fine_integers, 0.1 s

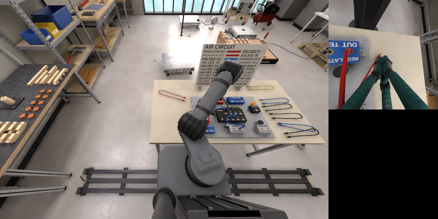R 384 -67 71, -41 43 -80, -55 59 59, 2. Base. Head 0 57. Camera 10 169 836, 54 0 -84, 0 -100 0
38368,-6724,7107,10169,-25892,-8523,188,0,0,0,-19,9984

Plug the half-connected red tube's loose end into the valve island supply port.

38568,-6525,7007,10167,-25897,-8516,0,0,3,0,-24,9985
